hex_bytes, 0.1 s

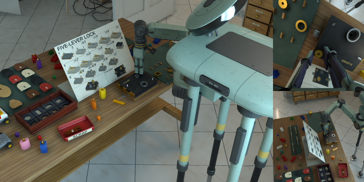R 19 1091 1558, 0 100 0, -33 0 -94, 31. Base. Camera 1960, 0 63 78, 100 0 0

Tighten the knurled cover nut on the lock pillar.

80080080080D7FB95EE2B800800800
